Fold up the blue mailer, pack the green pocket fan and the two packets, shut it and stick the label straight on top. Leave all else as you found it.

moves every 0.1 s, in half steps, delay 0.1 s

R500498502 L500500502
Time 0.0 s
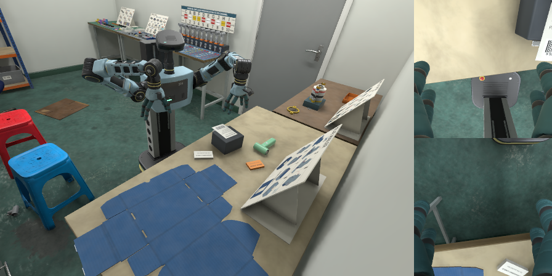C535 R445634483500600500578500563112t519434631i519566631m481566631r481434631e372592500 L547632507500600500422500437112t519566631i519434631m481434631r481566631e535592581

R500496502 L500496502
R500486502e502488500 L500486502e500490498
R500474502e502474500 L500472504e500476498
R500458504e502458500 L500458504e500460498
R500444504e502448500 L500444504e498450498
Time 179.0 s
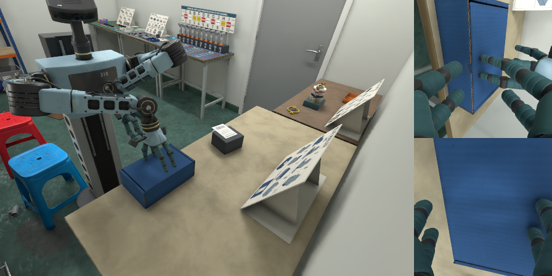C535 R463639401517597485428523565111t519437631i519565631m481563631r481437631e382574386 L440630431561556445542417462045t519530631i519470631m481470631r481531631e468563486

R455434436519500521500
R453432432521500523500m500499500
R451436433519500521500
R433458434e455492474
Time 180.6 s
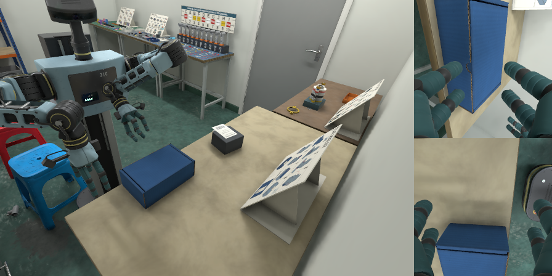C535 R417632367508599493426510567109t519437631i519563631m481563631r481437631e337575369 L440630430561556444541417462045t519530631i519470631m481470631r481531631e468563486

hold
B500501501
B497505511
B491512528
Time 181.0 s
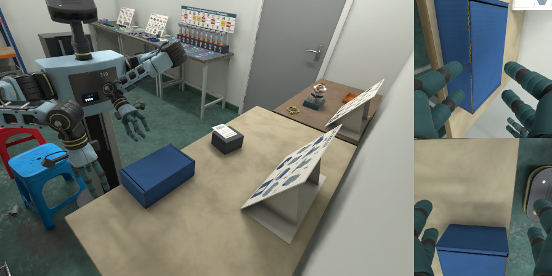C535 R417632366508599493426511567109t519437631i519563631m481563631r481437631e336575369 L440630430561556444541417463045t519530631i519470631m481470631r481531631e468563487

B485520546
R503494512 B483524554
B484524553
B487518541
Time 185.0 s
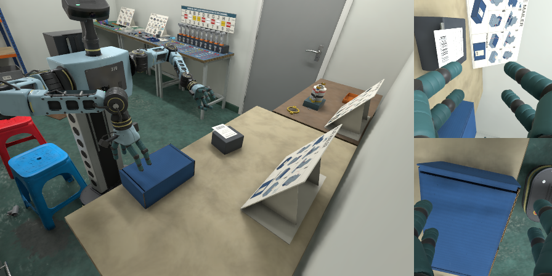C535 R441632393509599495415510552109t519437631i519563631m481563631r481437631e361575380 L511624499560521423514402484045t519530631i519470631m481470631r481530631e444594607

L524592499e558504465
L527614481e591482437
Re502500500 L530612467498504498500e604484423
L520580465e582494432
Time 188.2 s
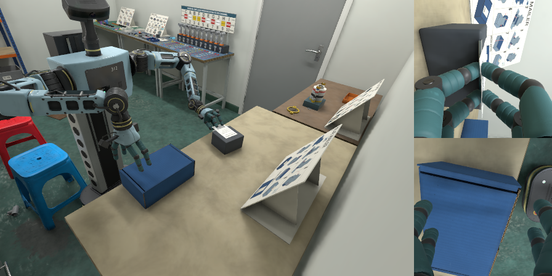C535 R441632393509599495415510552109t519437631i519563631m481563631r481437631e361575380 L525649486559509420505400493000t519503629i519493629m481494631r481504630e467598586

L483490523
L485478519498500498500
L487462515496500498500
L489444511
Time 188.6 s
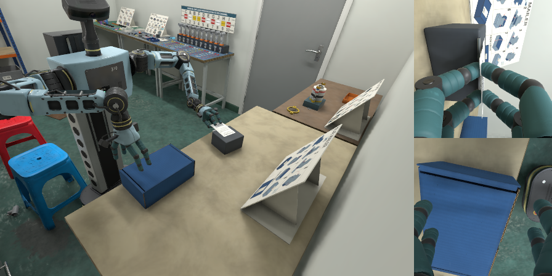C535 R441632393509599495415511552109t519437631i519563631m481563631r481437631e361575380 L522648489559509420505400493000t519503629i519493629m481495630r481504630e464598590

L491430510494500496500
L494422508494500496500
L494416506
L496408504
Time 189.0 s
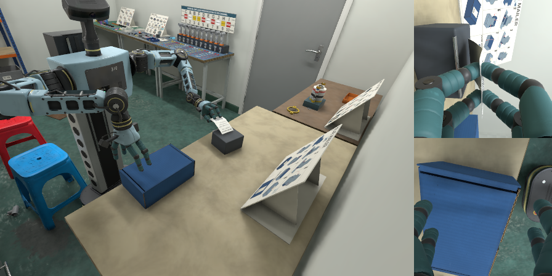C535 R441632393509599495415510552109t519437631i519563631m481563631r481437631e361575380 L521638491560506420504400495000t519503629i519493629m481495630r481504630e460596595

L496404502502500502500
L496424502
hold
L496478500502502500500
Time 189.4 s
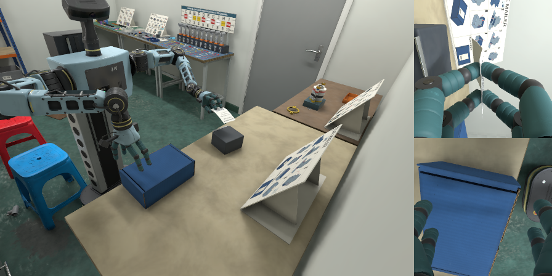C535 R441632393509599495415510552109t519437631i519563631m481563631r481437631e361575380 L521625491560506420504400495000t519503629i519493629m481495630r481504630e455595599

hold
hold
hold
B500499499
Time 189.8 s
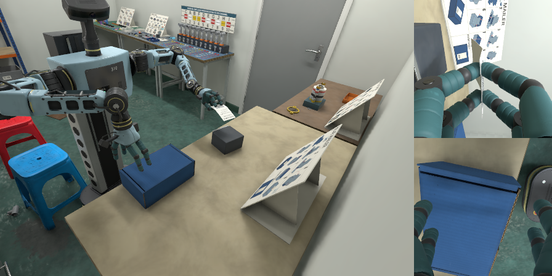C535 R441632393509599495415510552109t519437631i519563631m481563631r481437631e361575380 L521623491559507420504400494000t519503629i519493629m481495630r481504630e455594600

B503495489
B508488472
L496498496500500500500t500481488m500534473 B512480454
L497500490 B514476445
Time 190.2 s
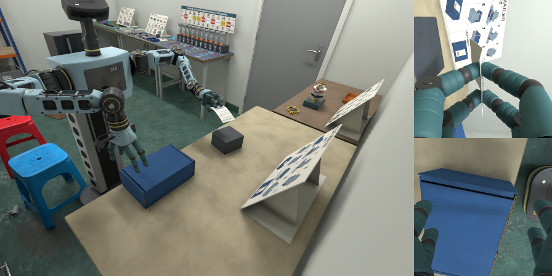C535 R437631389509599494417511554109t519437631i519563631m481563631r481437631e357575378 L520622485556507418504400495000t519503629i519493629m481495630r481504630e458594594

B514477447
B511482459
B506491479
hold
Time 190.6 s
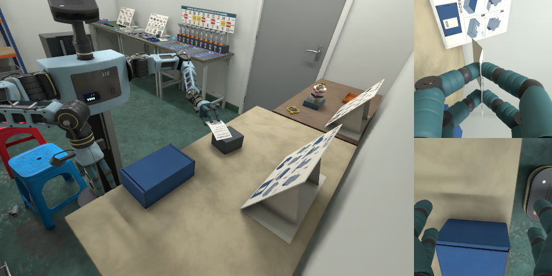C535 R419633368508599494425510566109t519437631i519563631m481563631r481437631e338575370 L515623450544507411503400493000t519503629i519493629m481495630r481504630e469594570

hold
hold
hold
hold
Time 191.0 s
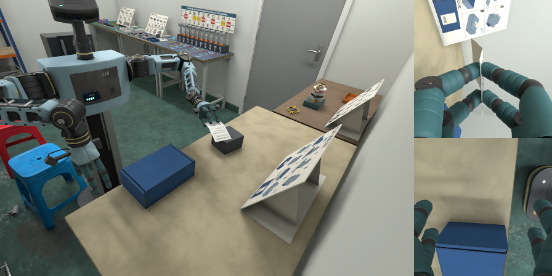C535 R418632368508599493426511566109t519437631i519563631m481563631r481437631e337575370 L515623450543507410503400494000t519503629i519493629m481495630r481504630e470594568

hold
hold
hold
hold
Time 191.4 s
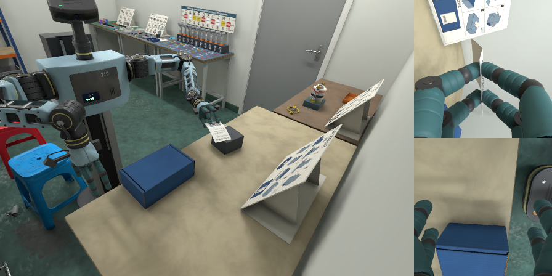C535 R418632368508599493426510567109t519437631i519563631m481563631r481437631e337575370 L515623449543507410503400494000t519503629i519493629m481495630r481504630e470594568

L498498500
hold
hold
R531492512502500502500t500509500i500490500m500491500r500509500 L459498476498494500500
R565484521504500504500t500512500i500488500m500488500r500511500 L418500450498486500500t500481489m499534472
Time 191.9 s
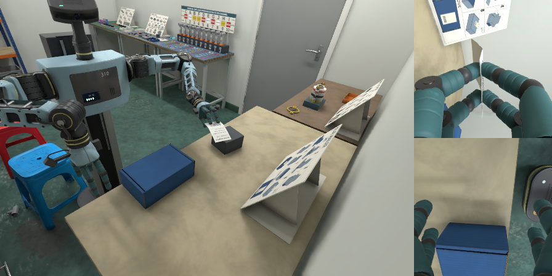C535 R418632368508599493426510567109t519437631i519562631m481562631r481437631e337575370 L515623449543507410503400494000t519503629i519493629m481495630r481504630e470594568

R597478529506500506500t500511500i500488500m500489500r500511500 L386506428500480500500
R609474532506500506500t500511500i500489500m500489500r500510500 L374510419502476500500
R612474534506500506500t500511500i500489500m500489500r500510500e626486535 L368512419504474500500e571502359
R612472536506500504500t500511500i500489500m500489500r500510500e626488545 L366510419504476500500e567508329
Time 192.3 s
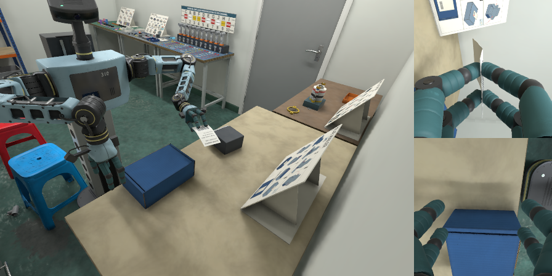C535 R432629371504600496426505567079t519453632i519548631m481548632r481450632e351573371 L499623438552506415504400496000t519503629i519493629m481495630r481505630e476595559

R612472536506500504500t500511500i500489500m500489500r500510500 L364508419502476500500e554516305
R606474534506502504500t500511500i500489500m500489500r500510500 L364508419502476500500e533530289
R579480526t500512500i500488500m500489500r500511500 L364506417500476500500e505542278
R545488516t500512500i500488500m500488500r500511500 L364506417500474500500e477550277
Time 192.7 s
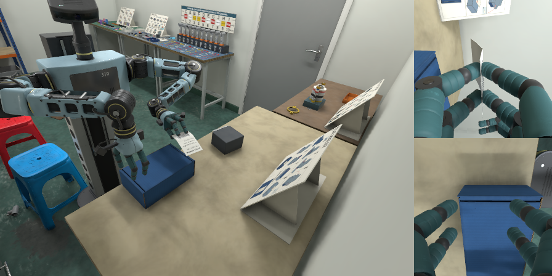C535 R449625377500600500426500567052t519467632i519535631m481536632r481462632e370572379 L479625425562507422504400495000t519503629i519493629m481495630r481505630e485596533

Rt500513500i500488500m500488500r500512500 L362504417500474500500e449552283
Rt500513499i500487499m500487499r500513499 L366502421500476500500
Rt500506499i500488499m500487499r500513499 L399500443
Rt500505500i500494500m500494500r500512500 L438500469500490500500
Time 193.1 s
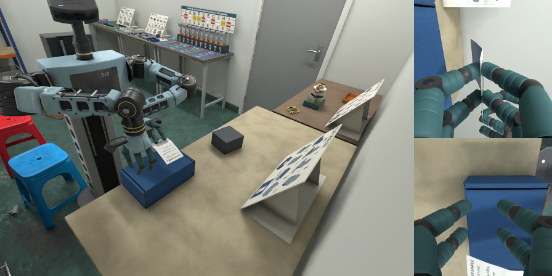C535 R453624378500600500426500567022t519482631i519521631m481522631r481476631e376572383 L460626413572507431505400495000t519503629i519493629m481495630r481505630e481604499

Rt500503500i500495500m500495500r500505500
Rm500497500r500505500
Rt500503499i500494498m500494498r500505498
Rt500501500i500499500m500499500r500501500
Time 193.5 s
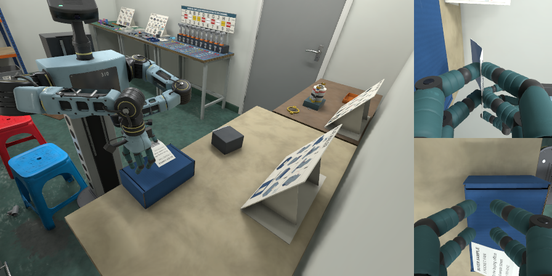C535 R453624378500600500426500567013t519486631i519515631m481515631r481484631e376572383 L455626410574507433505400495000t519503629i519493629m481495630r481505630e475607489

Rr500501500
Rm500501501
Rt500499500
R498498502
hold
Lm499535471r499469476
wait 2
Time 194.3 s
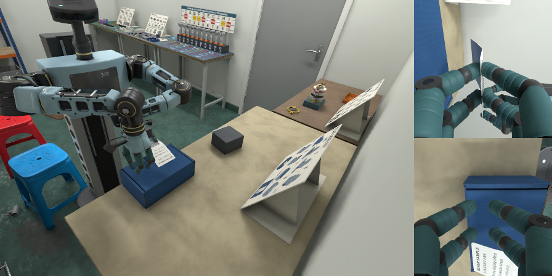C535 R453624378500600500426500568012t519486631i519514631m481514631r481486631e376572383 L455626410574507433505400495000t519503629i519493629m481495630r481505630e475607489

R519506527 L506520498519500521500
R539514550 L510542497536502540500
R558522571 L510556499547502553500
R566526580 L504558504547502553500
R568530580 L498554508544500548500
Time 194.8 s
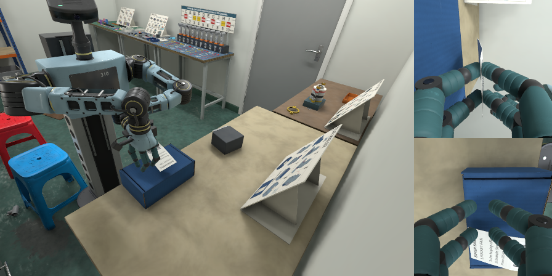C535 R457626383500600500426500568012t519486631i519514631m481514631r481486631e381573386 L456631409571527435519404482000t519503629i519493629m481495630r481505630e476608492

R562538575 L489548509538500542500
R545554558e550530547 L490534507527500529500
R528570539e533532530
R511570521
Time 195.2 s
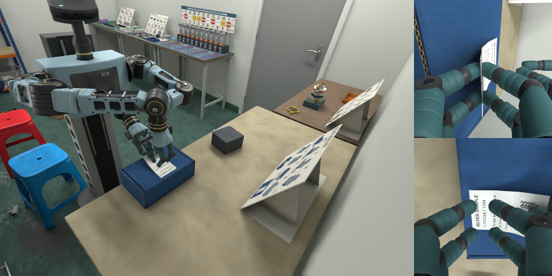C535 R467631394500600500426500567012t519486631i519514631m481514631r481486631e391577394 L455639411562555444541417463000t519503629i519493629m481495630r481505630e476610493

R501562510
R498548506
R496538504
R498524502
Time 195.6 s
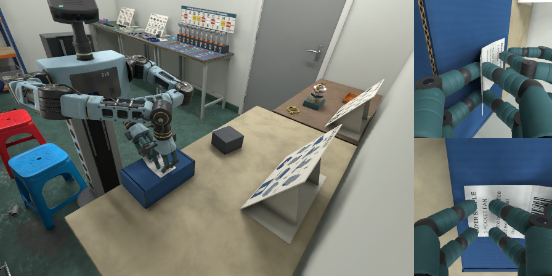C535 R469642397500600500426500568012t519486631i519514631m481514631r481486631e392581395 L455641411560559446543419460000t519503629i519493629m481495630r481505630e476611494

hold
hold
Rt500500501
Lt501482489i499529480m499535471r499468476
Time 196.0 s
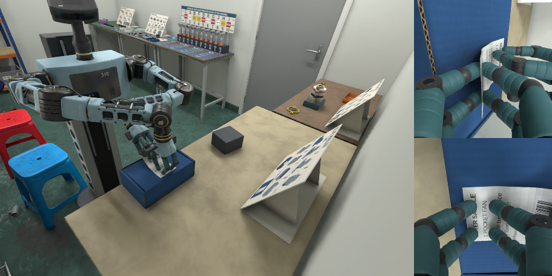C535 R469643397501600499426501568012t519486630i519514631m481514631r481486631e392582395 L455640411560558446543419460000t519503629i519493629m481495630r481505630e476611494

hold
Lt500486492i499523486m499528480r499475483
Lt500495498i500508497m500511495r500491496
Lt500501500i500499500m500499500r500501500
Rr500499501 Lt500503500i500497500m500497500r500503500
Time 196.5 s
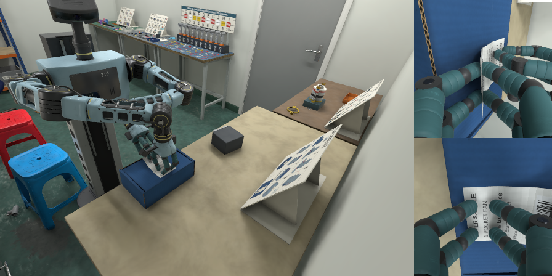C535 R469643397501600499426501568012t519487631i519515631m481514631r481487631e392582395 L455641411560558446543419460000t519504629i519493629m481495630r481505630e476611494

Rt500499502i500499501 Lt500505500i500495500m500495500r500505500
Rm500499500 Lt499510500i500491500m500490499r500509500
Lt499509501i500491501m500490500
Rt500498501i500499500 Li500496501m500491499
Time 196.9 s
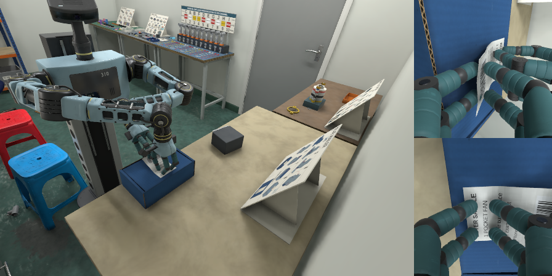C535 R469643397501600499426501568011t519487631i519514632m481514631r481486631e392582395 L455640411560558446543419460006t519510630i519488629m481489631r481510630e476611494

Lt500502501i500500501m500494500r500503501
Rt500497501r500498500
Ri500499499m500501500 Lm500498500
Rt500497501 Lm500499500
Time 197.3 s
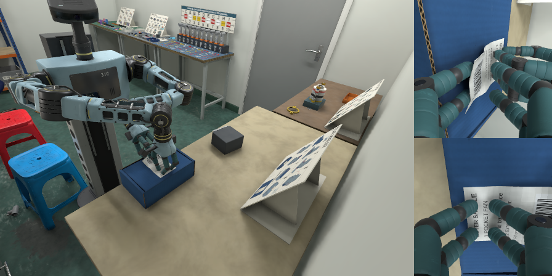C535 R469643397501600499426501568011t519487631i519514632m481514631r481486631e392582395 L455641411560558446543419461016t518516631i519484631m481481631r481516631e476611494

Lm500501500
Ri500501500
Rt500496501 Lm500502500
Rr500498501
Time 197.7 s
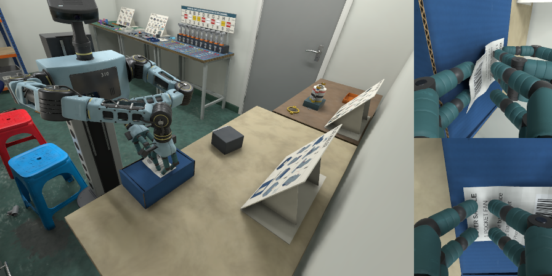C535 R469643397501600499426501568010t519487631i519513631m481514631r481486631e392582395 L455640411560558446543419460016t518516631i519484631m481481631r481516631e476611494

L498500502m500502500
L494500508
L485500513m500502500
Rt500496502 L479498519
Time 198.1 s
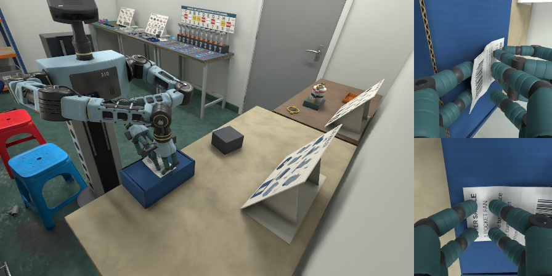C535 R469643397501600499426501568011t519487631i519514631m481514631r481486631e392582395 L455640411560558446543419460016t518516631i519484631m481483631r481516631e476611494

L473496523
Rt500495502r500498502 L466494528
L466492532
Rt500495502 L460490544
